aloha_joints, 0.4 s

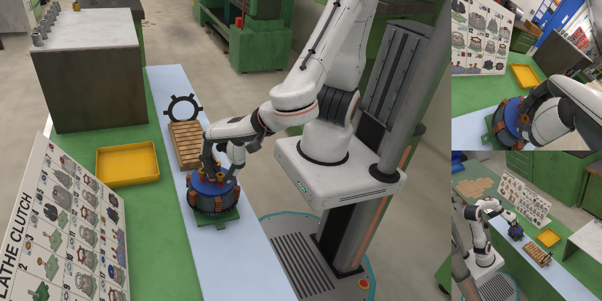R joints -39 -5 131 -68 76 95, 450 117 975, 5 -6 -100, 60 -80 7, 19, tips 22 46 177, 34 86 178, 9 88 178, -14 57 93, -30 56 84. Torso joints 489. Base. Camera 642 705 1498, -26 -77 -59, -95 30 4
[-0.673, -0.095, 2.293, -1.190, 1.329, 1.661, 0.14, 0.022, 0.046, 0.177, 0.034, 0.086, 0.178, 0.009, 0.088, 0.178, -0.014, 0.057, 0.093, -0.030, 0.056, 0.084, 0.489, 0.000, 0.000, 0.000]

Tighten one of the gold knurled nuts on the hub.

[-0.603, 0.222, 1.923, -1.098, 1.884, 1.904, 0.00, 0.025, 0.080, 0.164, 0.031, 0.072, 0.172, 0.008, 0.071, 0.170, -0.014, 0.057, 0.088, -0.029, 0.057, 0.079, 0.489, 0.000, 0.000, 0.000]
